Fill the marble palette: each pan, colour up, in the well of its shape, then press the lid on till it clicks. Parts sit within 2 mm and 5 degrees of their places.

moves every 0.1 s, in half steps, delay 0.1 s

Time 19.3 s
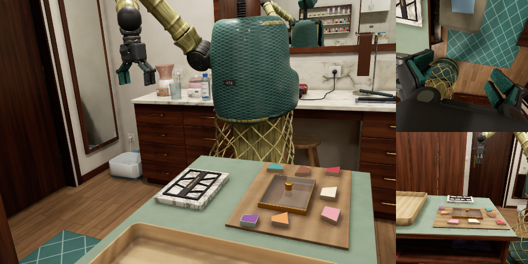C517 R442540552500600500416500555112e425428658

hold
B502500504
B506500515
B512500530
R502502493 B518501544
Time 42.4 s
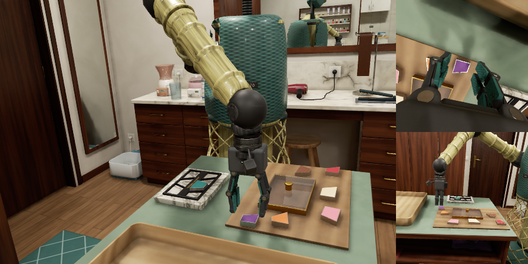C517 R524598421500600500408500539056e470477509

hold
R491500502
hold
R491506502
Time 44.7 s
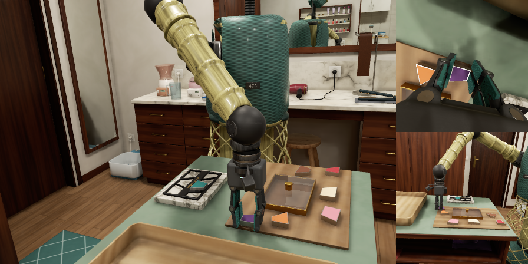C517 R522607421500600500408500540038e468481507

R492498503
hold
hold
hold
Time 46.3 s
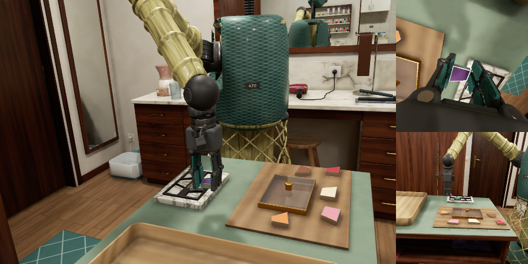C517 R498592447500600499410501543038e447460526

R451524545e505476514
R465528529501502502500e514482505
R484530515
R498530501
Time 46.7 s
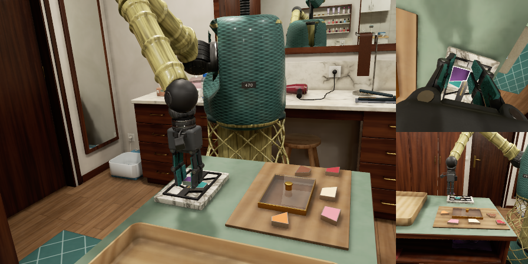C517 R486595458501600499411501545038e440458531

R510522490
R515518486
R510512493
R497506500
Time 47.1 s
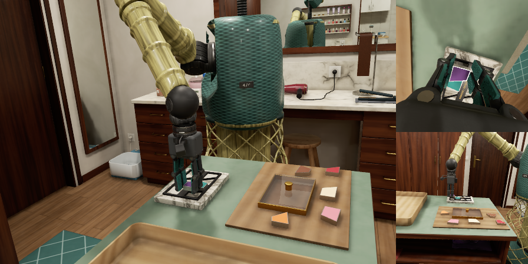C517 R488599457499600500410499544038e444460527

hold
R486504505
hold
hold
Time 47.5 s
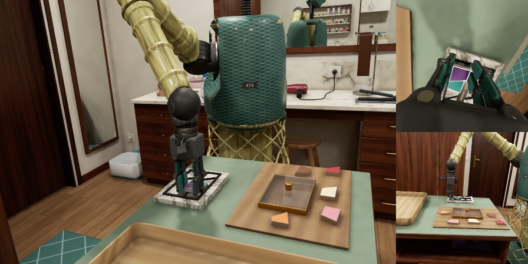C517 R487600457500600500410499544038e442459528

R494502499
hold
hold
hold
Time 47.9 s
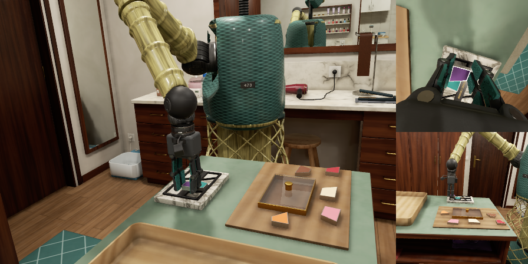C517 R485599458500600500410500545038e442459529

R510508487
R515510486
R510508490
R501504494
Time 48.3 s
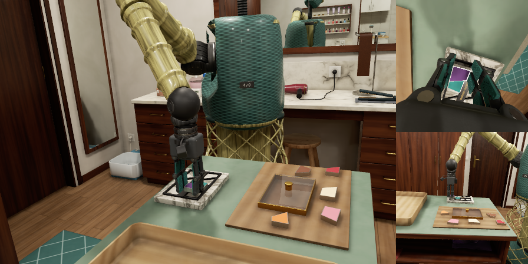C517 R488600457500600500410500544038e444460527

R496502498499500498500
hold
hold
hold
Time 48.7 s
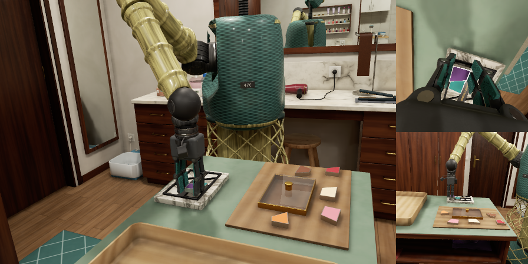C517 R488600457500600500410500544038e444460527

R499506496
R502510493
hold
hold
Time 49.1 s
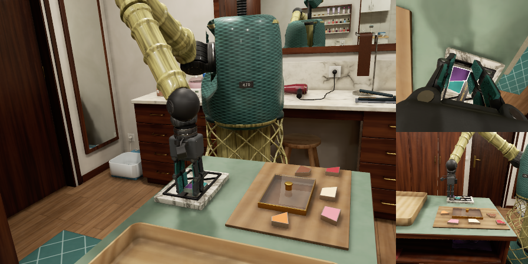C517 R488601457500600500410500544038e445461526

hold
hold
hold
hold
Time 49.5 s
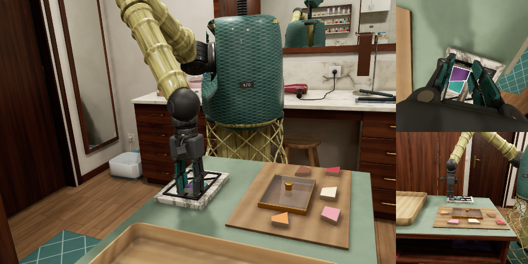C517 R487600457500600500410500544038e445461526

hold
R496502498
R493500500
hold
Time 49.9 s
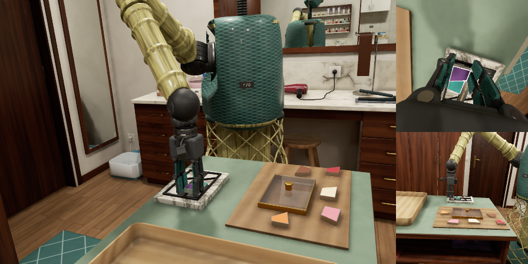C517 R487600457500600500410500544038e445461526

hold
R500504497
hold
R500504497
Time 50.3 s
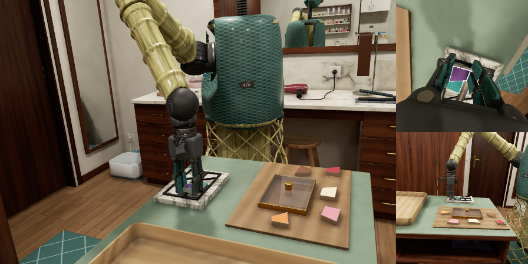C517 R487600457500600500410500544038e444461526

R502506496
R505510496
R503514498
R500514497500498500500
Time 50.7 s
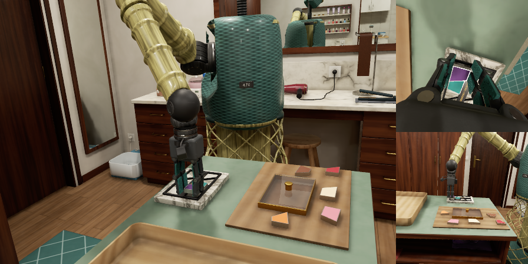C517 R488602457500600500410500544038e445461526

R498514497
R498514497
R500514497
R500512497
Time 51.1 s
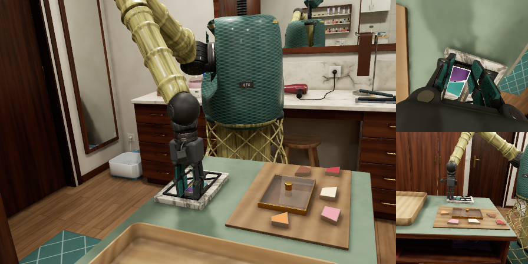C517 R487604457500600500410500544038e445462525

hold
R498506497
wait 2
R500504497500500500512
hold
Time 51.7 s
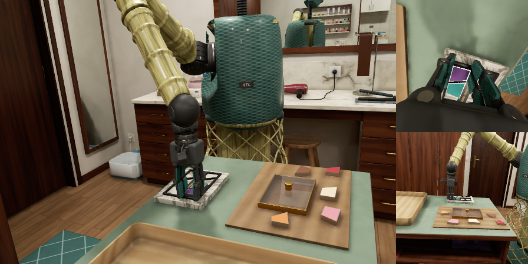C517 R487604457500600500410500544038e445463524

hold
R498504497
hold
hold
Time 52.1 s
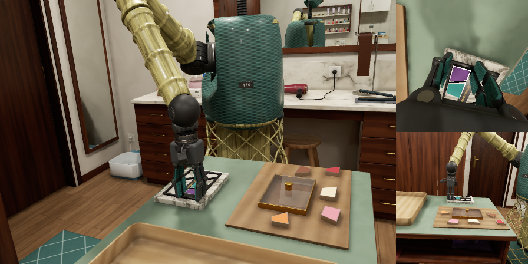C517 R487605457500600500410500544050e446463524

R500504497
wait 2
R499498496
R502492496e492468526
R508480491
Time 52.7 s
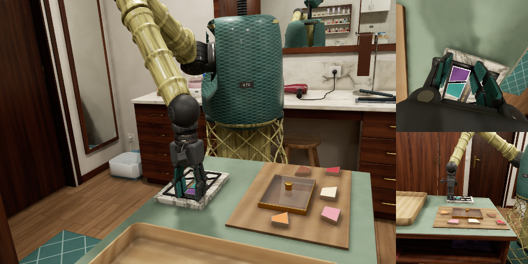C517 R487604457500600500410500544050e446463524

R517470487
R536462475500496500500
R553462464501494502504
R574468451501490502500e540474500
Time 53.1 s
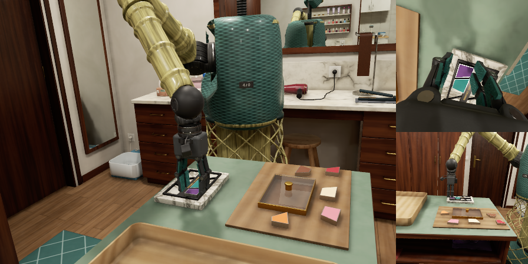C517 R492598455500600499410501543050e447460525

R590476444500488500506e547486489
R601486438502486499500e558494481
R603494434500486500500e565500476
R600504436499486498500
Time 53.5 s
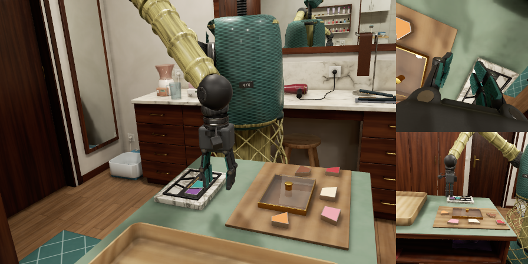C517 R513591442500600501406500534056e462465516

R594508441499486498500
R583510447499488498500
R572512455499492498500e552504488
R555514466499494498500e540502492
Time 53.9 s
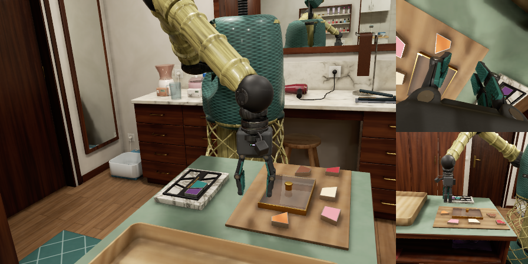C517 R531592432500600501403500525056e473471510

R536516475497496500500e534500495
R517514487e530496497
R502510499
R486502505
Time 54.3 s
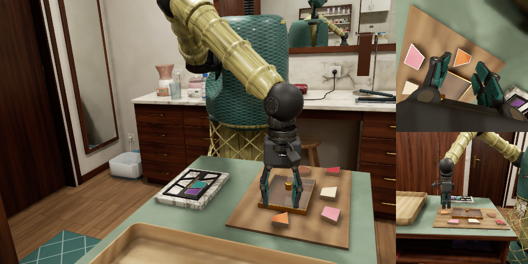C517 R544597424499600501403498522056e478475508

R485502504
hold
hold
hold
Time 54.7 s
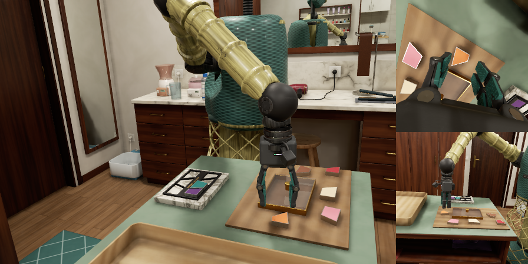C517 R541596426500600499403501523056e477475508

R505508494
hold
hold
R492500503
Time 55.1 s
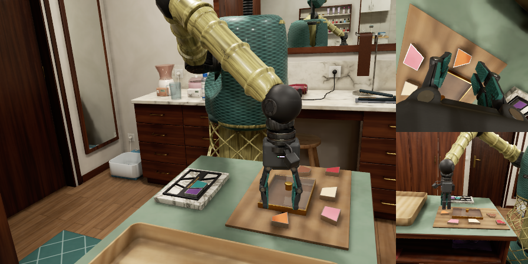C517 R543597425500600500403500522056e479476507

hold
hold
hold
hold
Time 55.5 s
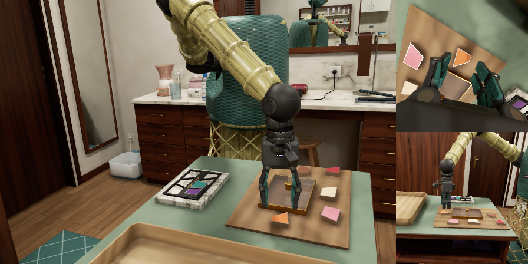C517 R542596426500600499403500523056e477475508

hold
R498520497
R493534500
R491540502
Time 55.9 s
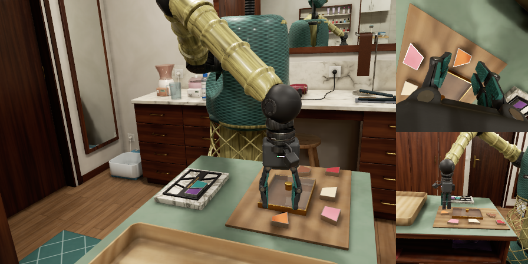C517 R543598425500600500403500522056e477475508

R494534499
R497528500
R498522501
R497514500
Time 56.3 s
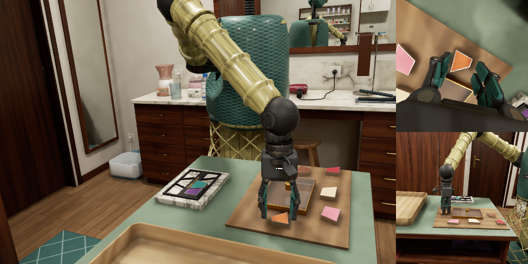C517 R542605425500600500403500522056e478480506

R497506500
hold
R499502498500500500467
hold
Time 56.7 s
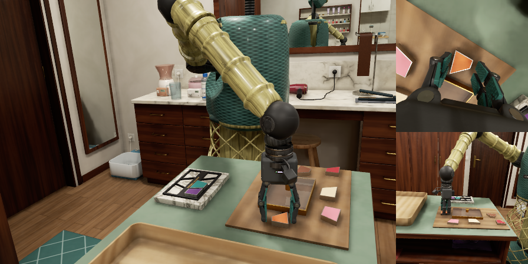C517 R542606426500600500403500522056e478480506

hold
hold
hold
hold
